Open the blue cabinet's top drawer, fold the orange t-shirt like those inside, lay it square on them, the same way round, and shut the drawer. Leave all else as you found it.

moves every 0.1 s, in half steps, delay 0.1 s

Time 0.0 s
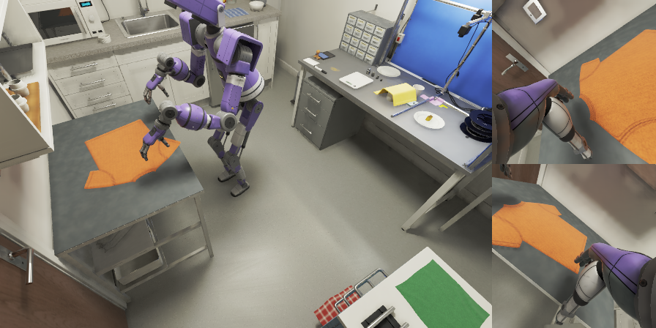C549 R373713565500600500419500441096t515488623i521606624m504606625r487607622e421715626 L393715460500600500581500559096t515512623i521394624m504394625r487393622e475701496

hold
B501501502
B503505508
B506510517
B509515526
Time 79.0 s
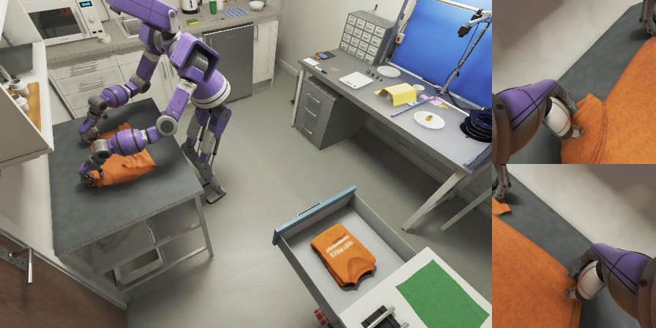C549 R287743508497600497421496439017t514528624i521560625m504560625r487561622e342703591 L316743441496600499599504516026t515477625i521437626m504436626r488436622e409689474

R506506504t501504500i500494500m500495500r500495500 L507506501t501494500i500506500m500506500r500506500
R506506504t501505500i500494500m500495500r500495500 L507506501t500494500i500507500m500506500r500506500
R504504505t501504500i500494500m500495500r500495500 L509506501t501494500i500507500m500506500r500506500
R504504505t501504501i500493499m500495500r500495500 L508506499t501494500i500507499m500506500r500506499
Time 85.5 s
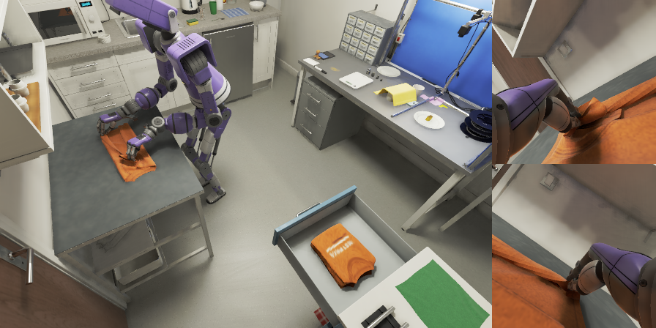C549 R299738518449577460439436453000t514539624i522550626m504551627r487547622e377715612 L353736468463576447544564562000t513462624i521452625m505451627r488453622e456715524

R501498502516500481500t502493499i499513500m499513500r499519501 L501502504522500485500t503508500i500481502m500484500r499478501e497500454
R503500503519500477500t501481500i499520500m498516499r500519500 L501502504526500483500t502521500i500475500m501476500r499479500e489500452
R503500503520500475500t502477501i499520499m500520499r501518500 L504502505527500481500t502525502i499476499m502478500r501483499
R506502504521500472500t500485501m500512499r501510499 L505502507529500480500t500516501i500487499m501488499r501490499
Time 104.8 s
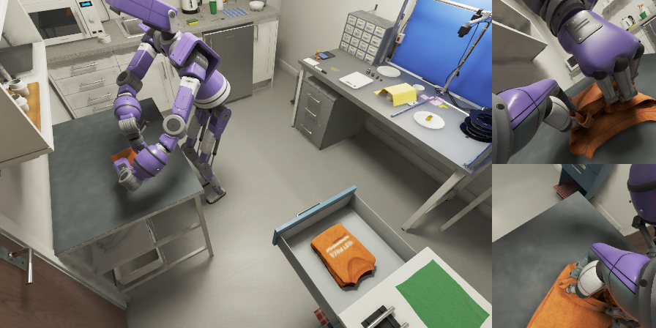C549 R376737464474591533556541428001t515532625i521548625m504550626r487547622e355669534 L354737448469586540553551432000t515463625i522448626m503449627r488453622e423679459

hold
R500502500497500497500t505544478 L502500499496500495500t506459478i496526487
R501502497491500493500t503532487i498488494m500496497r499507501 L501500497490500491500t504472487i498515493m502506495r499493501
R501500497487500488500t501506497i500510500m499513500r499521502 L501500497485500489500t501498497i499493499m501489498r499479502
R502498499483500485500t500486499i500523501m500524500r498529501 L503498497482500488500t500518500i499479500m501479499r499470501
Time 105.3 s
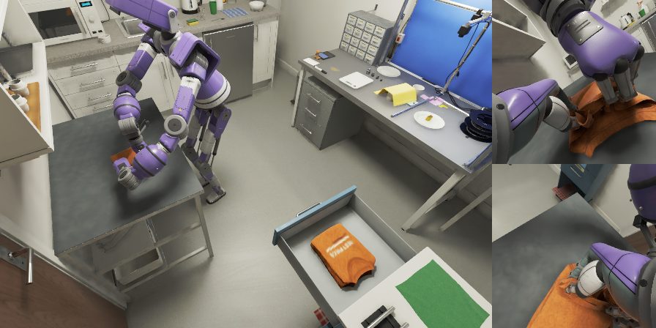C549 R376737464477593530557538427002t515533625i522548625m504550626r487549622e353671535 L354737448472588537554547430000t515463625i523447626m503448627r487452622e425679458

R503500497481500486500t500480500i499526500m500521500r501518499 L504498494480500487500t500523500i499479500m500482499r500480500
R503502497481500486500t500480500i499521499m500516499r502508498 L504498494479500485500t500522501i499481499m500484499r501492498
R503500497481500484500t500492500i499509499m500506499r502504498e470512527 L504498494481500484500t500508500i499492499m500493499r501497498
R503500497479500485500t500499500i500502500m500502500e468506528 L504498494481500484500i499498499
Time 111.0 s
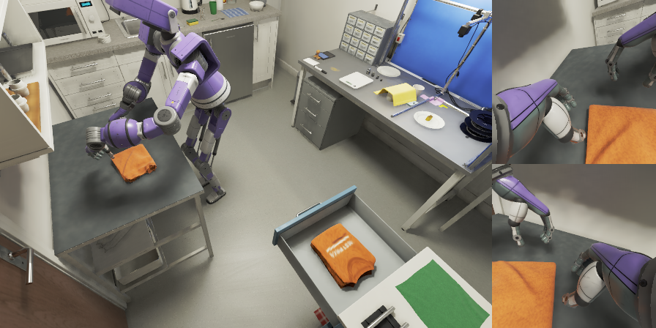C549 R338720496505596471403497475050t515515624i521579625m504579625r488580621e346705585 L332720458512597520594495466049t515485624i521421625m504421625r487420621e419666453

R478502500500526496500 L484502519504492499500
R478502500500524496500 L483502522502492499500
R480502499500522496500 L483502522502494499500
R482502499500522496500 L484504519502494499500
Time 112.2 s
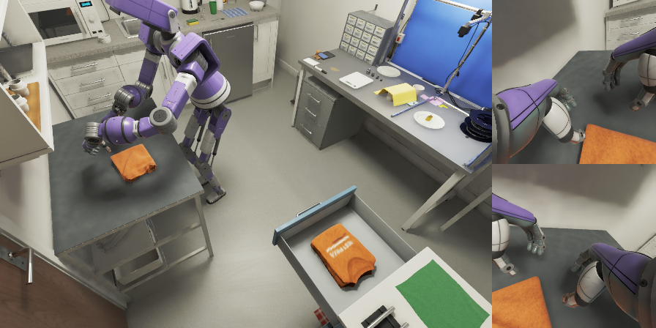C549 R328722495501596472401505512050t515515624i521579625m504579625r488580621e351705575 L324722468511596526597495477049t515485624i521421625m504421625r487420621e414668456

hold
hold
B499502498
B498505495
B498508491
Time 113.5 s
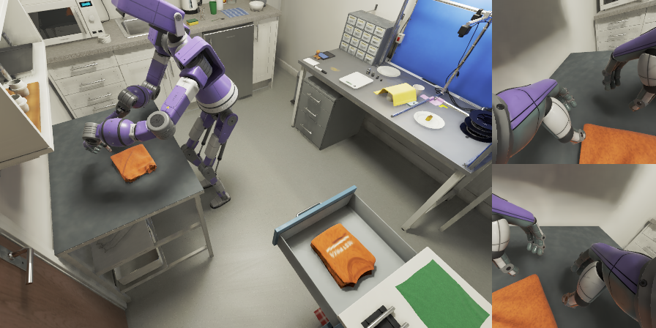C549 R332722496498596471403505523050t515515624i521579625m504579625r488580621e363704573 L325722470514596524594495466049t515485624i521421625m504421625r487420621e413668447

B492534465
B492535462
B492537461
B492538460
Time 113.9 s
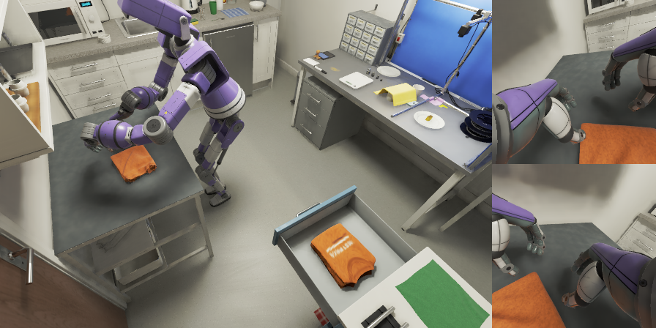C549 R337722497495596472406505533050t515515624i521579625m504579625r488580621e375704570 L326722471516596523590495456049t515485624i521421625m504421625r487420621e412668439

B492539459
B491539459
B491539459
B491540458
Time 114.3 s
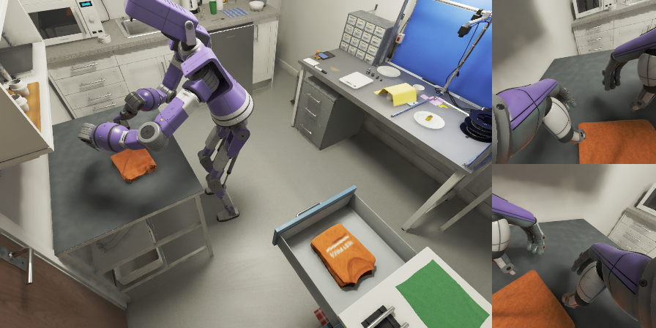C549 R341722496492596473411505545050t515515624i521579625m504579625r488580621e388704565 L327722472519596521584495446049t515485624i521421625m504421625r487420621e409668430

B492539459
B492538460
B492537462
B492537461
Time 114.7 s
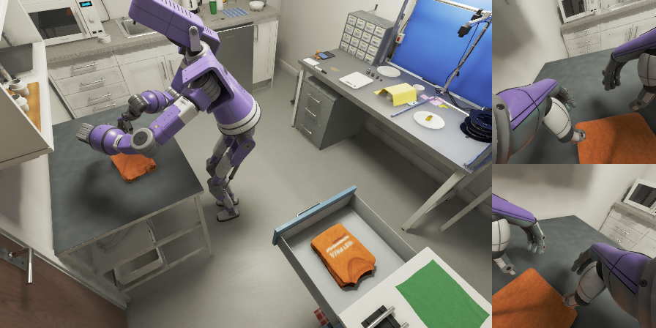C549 R346722495488596474417505555050t515515624i521579625m504579625r488580621e401704557 L329722473521596518577495436049t515485624i521421625m504421625r487420621e404668421

B492535463
B492532466
L499500503 B493531467
B493529469
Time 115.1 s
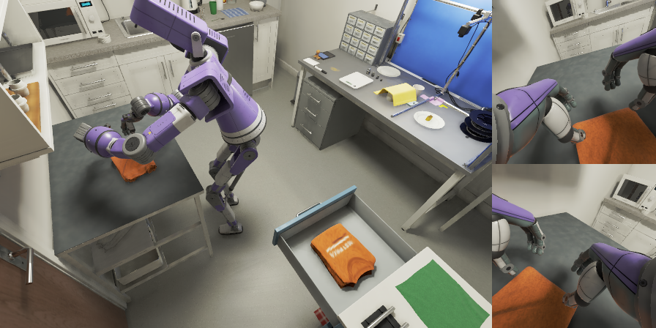C549 R349722494485596476424505564050t515515624i521579625m504579625r488580621e411704550 L331722474523596516569495428049t515485624i521421625m504421625r487420621e400668414

B494526472
B495523476
B495520479
B495517482
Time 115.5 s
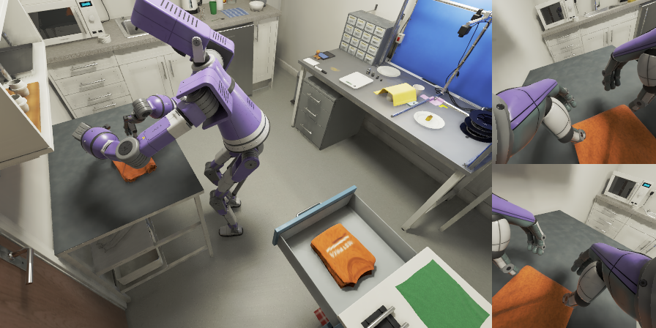C549 R352722493483596477429505571050t515515624i521579625m504579625r488580621e418704543 L332722474524596514562495422049t515485624i521421625m504421625r487420621e396668409

B496514485
B498511489
B499507492
B499504496
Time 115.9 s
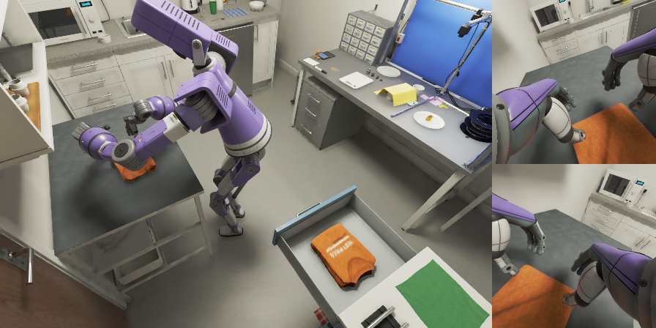C549 R354722492482596478433505574050t515515624i521579625m504579625r488580621e422704539 L333722475525596513559495419049t515485624i521421625m504421625r487420621e393668406

hold
hold
hold
hold
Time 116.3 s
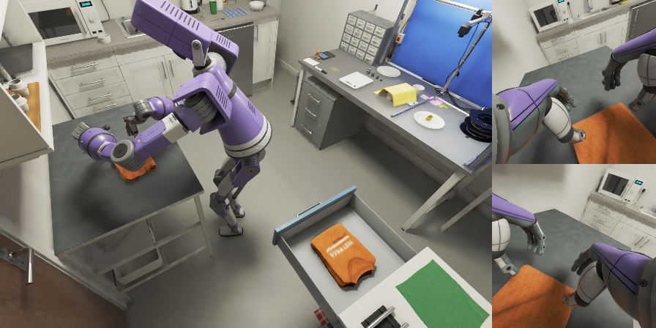C549 R354722492482596478433505574050t515515624i521579625m504579625r488580621e423704539 L333722475525596512558495419049t515485624i521421625m504421625r487420621e393668406

R500518500 L498518501
R500536500500502500500 L498536501
R499544503 L499544503500502500500
R498542501500502500500 L497542503
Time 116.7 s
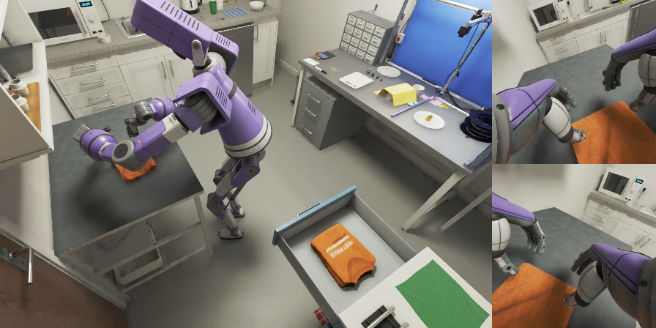C549 R354726492482596478434505575050t515515624i521579625m504579625r488580621e425705539 L332726475525596512558495419049t515485624i521421625m504421625r487420621e393670407

R500546500 L497544503500502500500
R500544500 L498544501
R501538502 L498538501
R501532502500502500500e506502504 L500534500
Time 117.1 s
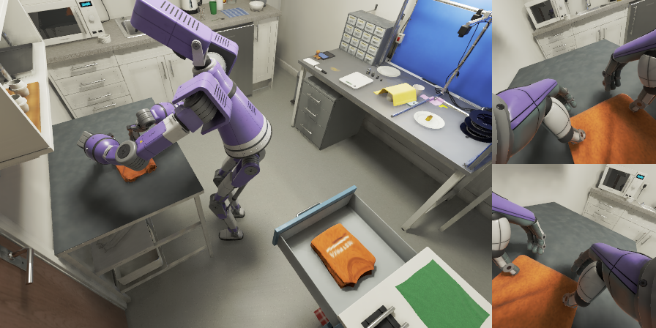C549 R354735492482596478434505575050t515515624i521579625m504579625r488580621e428707539 L332735475525596512557495418049t515485624i521421625m504421625r487420621e393674411

R500526500 L500528500
R500522500 L500522500
R500518500 L500518500
R500512500 L499512498
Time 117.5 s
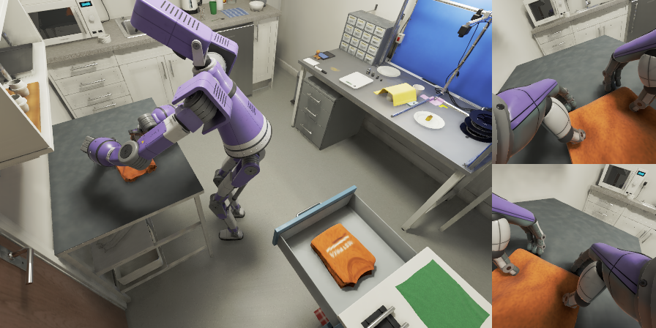C549 R354741492482596478435505576050t515515624i521579625m504579625r488580621e429708539 L332741476525596512557495418049t515485624i521421625m504421625r487420621e394677414

R500506500
R500504500 L500504500t499501500
hold
Rt500499500
Rt500503500i500497500m500497500r499498501 Lt499497500i500502500m500502500r500503500
R501504497503500503500t500505500i500495500m500495500r499495500 L502504499503500501500t499495500i500504500m500505500r500505500
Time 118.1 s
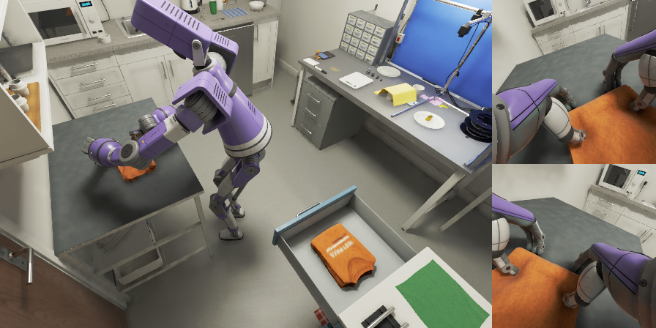C549 R354742492482596478435505576050t515515624i521579625m504579625r488580621e429708539 L332742475525596512557495418049t516485624i521421625m504421625r487420621e394677415

R503504497506502504500i500495500m500495500 L503504497505498502500i500504500
R503504497t500505500i500495500m500495500r500495500 L503504497i500504500m500504500r500505500
R503504497500500500500i500495500m500495500r500495500 L503504497t500495500i500504500m500504500r500505500
R503504497t500504500i500495500m500495500r500495500 L505504496i500504500m500504500r500505500
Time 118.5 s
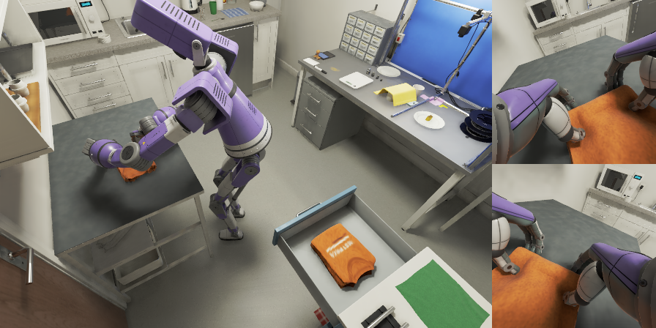C549 R354742492480596481435502576041t515518624i521573625m504574625r487575621e430708538 L332742475524596514558498418042t515483624i521425625m504426625r487425621e395678413

R503504497t500504500i500495500m500495500r500495500 L504506494500502500500t500496500i500504500m500504500r500505500
R502504495499500498500t499504500i500495500m500495500r500495500 L505506496t499495500i500504500m500504500r500505500
R502504495t499505500i500495500m500495500r500495500 L505504496t499496500i500504500m500504500r500505500
R502504495499500498500t499505500i500495500m500494500r500495500 L507506495499500498500t499496500i500504500m500504500r500505500
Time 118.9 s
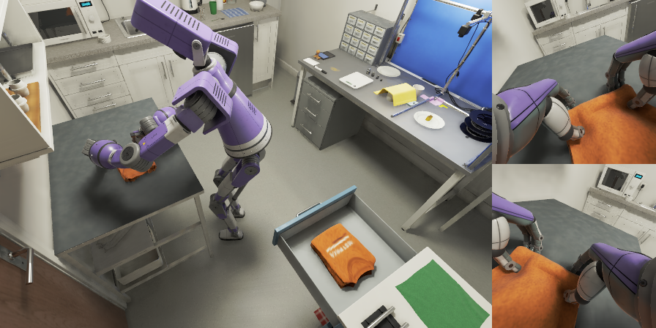C549 R355742491481596480435503576031t516522624i521567625m504568626r487569621e430708538 L333742474524596514557497418033t516479624i521430625m504431625r487432621e395678412

R504504494t500505500i500495500m500494500r500495500 L506506493497500499500t499495500i500504500m500504500r500505500
R504504494497500499500t500505500i500494500m500494500r500495500 L506506493497500499500t500495500i500504500m500505500r500505500
R504504494497498499500t500505500i500494500m500494500r500495500 L506506493497502497500t500495500i500504500m500505500r500505500
R504504494t500505500i500494500m500494500r500495500 L506506493t500495500i500504500m500505500r500505500
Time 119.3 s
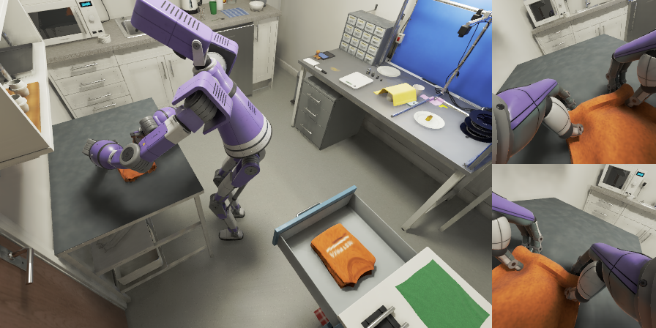C549 R356742490482596479435504576020t515527625i521562626m504561626r487562621e430708537 L334742473525596512557496418023t515474624i521434625m504436625r487438621e396677411

R504504494499500496500t500505500i500493500m500493500r500495500 Lt500496500i500504500m500505500r500505500
R502504495497500497500t499506500i500493499m500493499r500495500 L502506495497500497500t500495500i500505500m500505500r500505500
R501506497497498497500t499507500i500491499m500492499r500495500 L503506497t500495500i500505500m500506500r500505500
R502506499497498497500t500503499i500491498m500496498r500495500 L503508497497502497500t500494500i500506500m500506500r500506500
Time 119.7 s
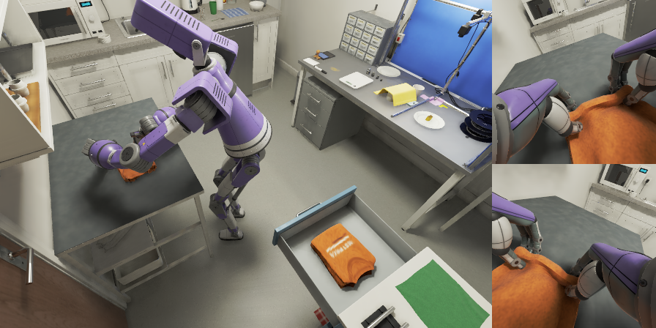C549 R356742489483596477435507575012t515530625i521557627m504557627r487556622e431708537 L334742472526596511556494418016t515470625i521438626m504440626r487444622e395677411

R501506497499498496500t501512497i499491497m500494497r500492500 L503508497497502497500t500493499i500506499m500507499r500506500
R501506497498498494500t502529490i498483493m501489495 L501508497495502498500t500497499i500507499m500502499r500506499
R501506497496498495500t504541481i497476488m501485493 L501508497494502496500i500507500
Rt505543478i497474487m502485492 L503508497497500497500
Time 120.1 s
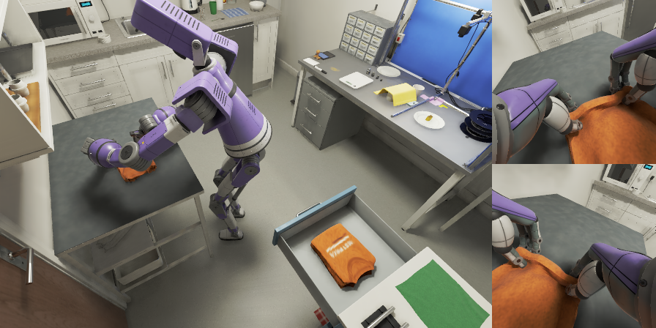C549 R356742489485596475434510574007t515532625i521554626m504554626r487549622e430708538 L334742472528596508555491417010t516469625i521442626m504445626r487450622e394676413

Rr501498499 Li500509498
Rt505542478i497473487 Lt500490498i499509497m500503499
Rt505542478m504486493 Lt502474491i498516493m501507497
Ri497472486m504485493 Lt504461482i497523489m501511495
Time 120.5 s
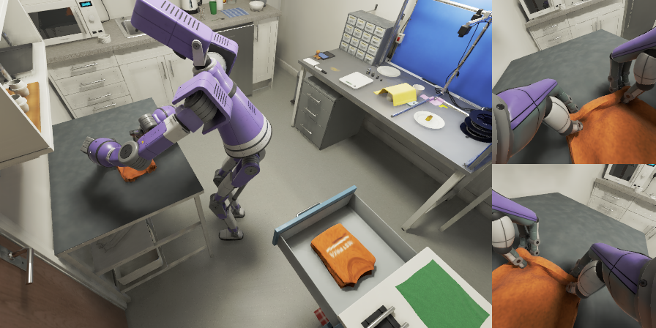C549 R356742489486595473433511574005t516534625i522554627m501553626r487548622e430708538 L334742472529596507555489417009t516469625i522446627m504444626r487452622e394676413

Rt505543477i497472486 Lt505458478i498526487m501512494
Rm501484492
hold
Re494498507 Lt505460479i497527487m500512494
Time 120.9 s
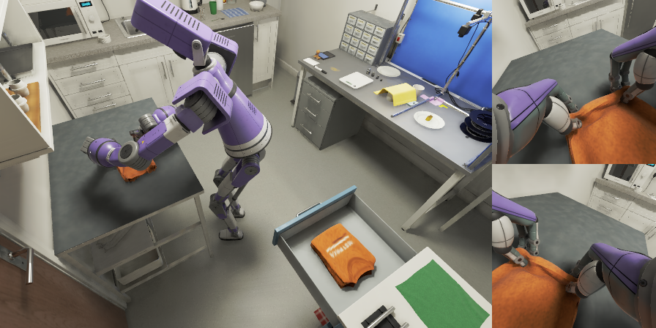C549 R356742489486595473433511574005t516534625i522553627m505553627r487549622e431708538 L334742472529596507555489417004t516465624i521447626m505447625r487452622e394676413

Re476486525
Re457472539
R502506499e449462544 Lt505458478i497528486m502512494
Re447458541
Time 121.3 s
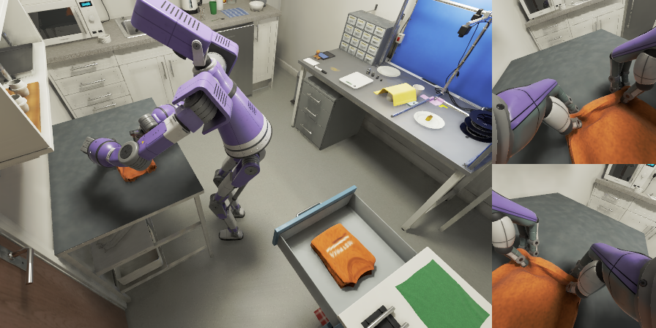C549 R356742489486595473433510574004t516534625i522553627m502552627r487548622e425705543 L334742472529596507555489417003t516466624i522447626m502448624r487452622e394676413

Re447454534
Re447450530
Re450446525
Re449442518
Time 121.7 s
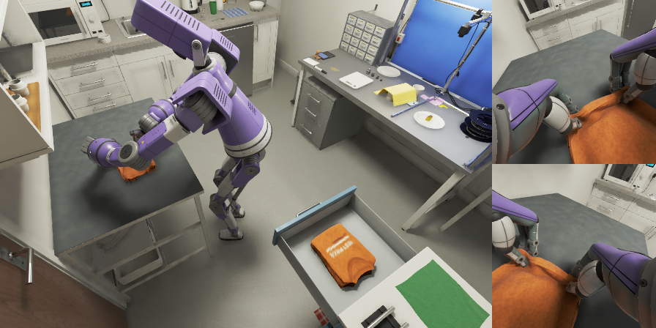C549 R356742489485595473433510574004t516534625i522553627m502552627r487548622e414695550 L334742472529596507555489417003t515466625i521448626m501449624r487452621e394676413

R502502499e461452511 L501504497t505457478
R502496499502502499500e475470503 L501498497501500502500
R503484497505502502500e483482496 L504486494503498503500i497528486
R506470493506502504500 L505472491508498503500m504512494
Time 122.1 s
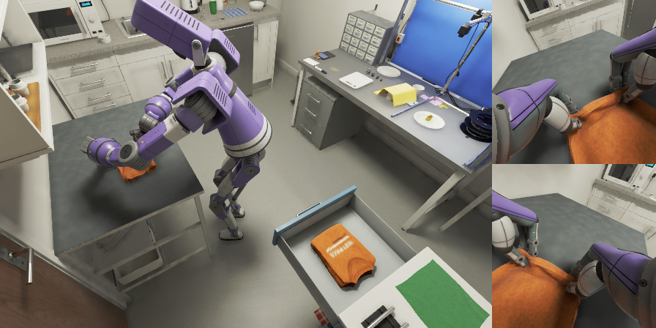C549 R356742489485595474434510574004t516533625i522553626m502552627r487548622e406686553 L334742472528596507555490417003t515466625i521448626m501449625r487452621e394676412

R510456487507502506500 L507456486509498505500e514484454
R513446484509504507500t505544477 L513446484509496507500e516480444
R515436479512504508500i496472486 L517436478512496508500t505456477e525480438
R521430472512504508500m503484491 L519428473514496507500e530478436
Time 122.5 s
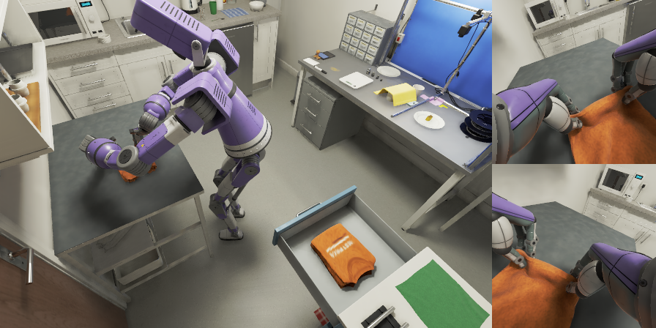C549 R358733487481596480435503576004t516534625i522553627m502552627r487548622e403683550 L336733470524596513557497418002t516466625i522449626m509449625r487452621e397673403

R523426467510504509500e459444456 L524426469513496506500
R524424464510504509500e432380448 L526424468512496508500
R523424467512504508500e432346439 L526426468512496508500
R525424471512506508500m501483491e453350431 L525424466511496506500
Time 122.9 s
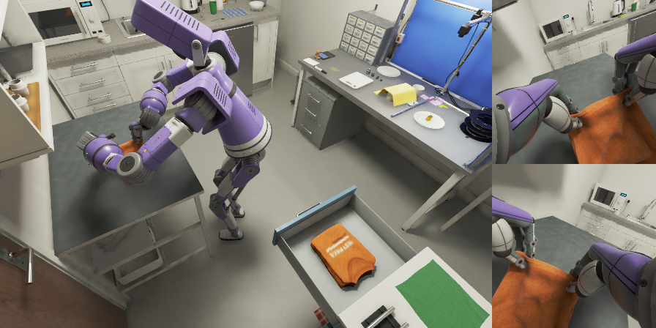C549 R363717480473595487437493577004t516534625i522553627m504553627r487548622e394670541 L341717464517596523560508420002t516466625i522448626m509449625r487452621e404668389

R525424471511506506500e475370428 L523424467511498506500
R525422471511504506500e491380430 L524424469511498506500
R522426474510504504500e503396438 L522428474510498504500
R517432478508504503500e509414453 L517432478508498503500
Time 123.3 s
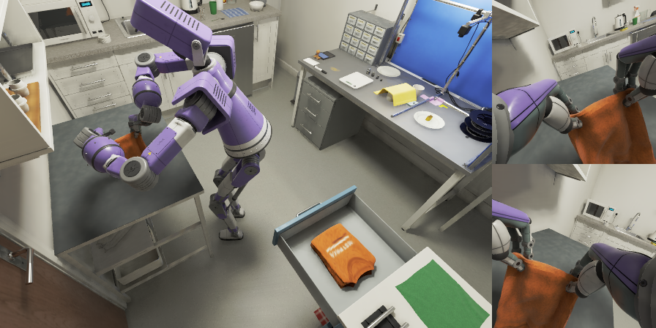C549 R368700474466594496441482578004t516534625i522553627m504553628r487549622e387641526 L346700457511595531561518423002t516466625i522448626m509448625r487452621e412661378

R511440485505502502500e512432465 L511440485506498504500
R506448489503502503500e511442480 L507448491505498502500
R504464494e508466488 L502466495
Re504482499 L501482497
